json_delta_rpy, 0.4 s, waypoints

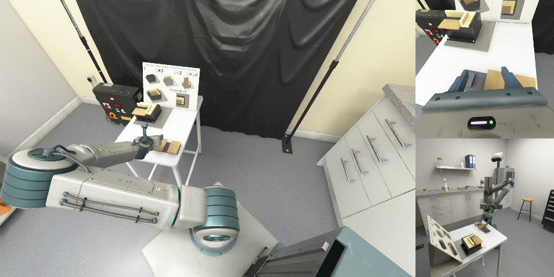R 602 -67 76, 63 -49 -60, -62 -79 1, 76. Base. Camera -19 99 760, 47 -42 -77, -67 -74 0

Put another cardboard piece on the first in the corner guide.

{"arm": {"position": {"x": -35.5, "y": 8.1, "z": -12.3}, "rotation": {"roll": -0.3, "pitch": -0.1, "yaw": -11.2}}, "base": {"forward": 0.1, "left": 0.0, "turn_left": 0.0}}
